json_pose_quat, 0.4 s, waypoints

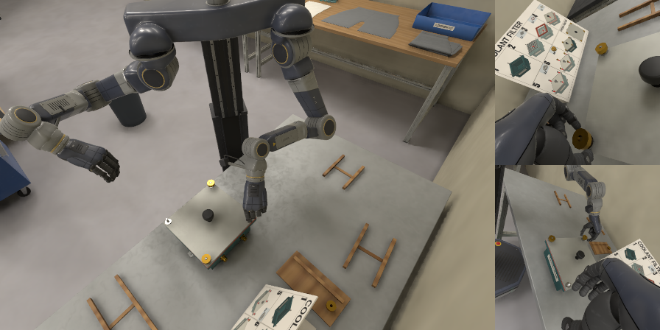R 267 -436 322, 0 -1 -100, 26 97 -1, 40, tips 15 19 124, 21 74 126, 4 74 125, -13 75 122, -28 76 109. L 412 -19 129, 0 0 -100, -95 30 0, 20, tips 17 -22 124, 15 -70 125, 6 -44 66, -10 -42 60, -21 -40 54. Base. Camera 855 -88 916, -64 10 -76, 22 97 -5
{"right": {"position": [0.267, -0.436, 0.322], "rotation": [0.000, -0.132, -0.991, 0.003], "gripper": 0.040, "thumb": [0.015, 0.019, 0.124], "index": [0.021, 0.074, 0.126], "middle": [0.004, 0.074, 0.125], "ring": [-0.013, 0.075, 0.122], "little": [-0.028, 0.076, 0.109]}, "left": {"position": [0.412, -0.019, 0.129], "rotation": [0.001, -0.590, 0.807, -0.001], "gripper": 0.020, "thumb": [0.017, -0.022, 0.124], "index": [0.015, -0.070, 0.125], "middle": [0.006, -0.044, 0.066], "ring": [-0.010, -0.042, 0.060], "little": [-0.021, -0.040, 0.054]}, "base": [0.000, 0.000, 0.000]}

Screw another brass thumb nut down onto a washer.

{"right": {"middle": [0.004, 0.073, 0.125], "little": [-0.028, 0.077, 0.109]}, "left": {"gripper": 0.000, "thumb": [0.016, -0.038, 0.122], "index": [0.017, -0.055, 0.122], "middle": [0.006, -0.044, 0.068], "ring": [-0.010, -0.042, 0.061], "little": [-0.021, -0.041, 0.055]}}
